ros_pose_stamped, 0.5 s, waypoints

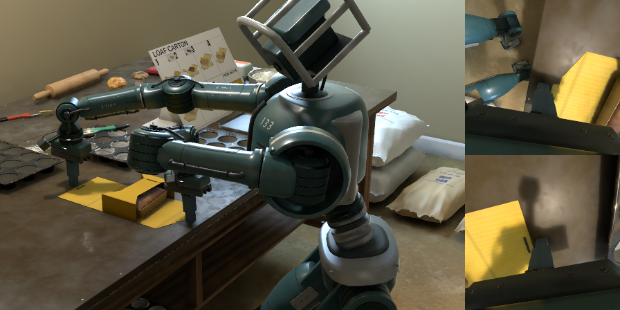R 646 -304 12, 2 0 -100, 86 -51 2, 0. L 303 -97 13, -7 4 -100, 86 -51 -8, 0. Base. Camera 142 1537 851, 3 -93 -38, -100 -4 0
right_pose: {position: {x: 0.6465, y: -0.3039, z: 0.0121}, orientation: {x: 0.870, y: 0.494, z: 0.007, w: 0.006}}
right_gripper: {position: 0.0000}
left_pose: {position: {x: 0.3031, y: -0.0971, z: 0.0125}, orientation: {x: -0.869, y: -0.493, z: 0.021, w: 0.033}}
left_gripper: {position: 0.0000}
base: {forward: 0.0000, left: 0.0000, turn_left: 0.000}

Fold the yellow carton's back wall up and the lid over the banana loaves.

right_pose: {position: {x: 0.6403, y: -0.2998, z: 0.0112}, orientation: {x: 0.870, y: 0.494, z: 0.007, w: 0.004}}
left_pose: {position: {x: 0.3097, y: -0.1014, z: 0.0101}, orientation: {x: -0.869, y: -0.493, z: 0.024, w: 0.037}}
